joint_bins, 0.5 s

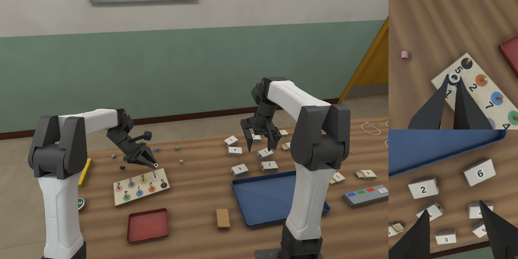R joints 0 23 77 79 89 0, 395 -296 919, 1 2 -100, 0 100 2, 75. L joints 10 33 86 74 52 62, 378 106 885, -28 -58 -77, -85 52 -9, 15. Camera -76 -7 1453, 75 -6 -66, -8 -100 0

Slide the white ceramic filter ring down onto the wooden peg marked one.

128 128 128 128 128 128 255 120 129 148 122 110 145 46
